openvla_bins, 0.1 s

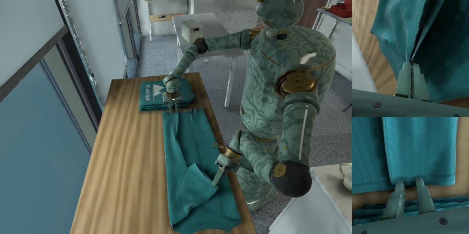R -15 -37 1223, 4 74 67, -98 15 -10, 19. L 165 272 817, -49 87 9, 62 27 73, 2. Base. Camera 1617, -4 -74 -68

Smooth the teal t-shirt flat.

128 128 128 128 128 128 45 125 124 122 125 132 125 3 128 128 128
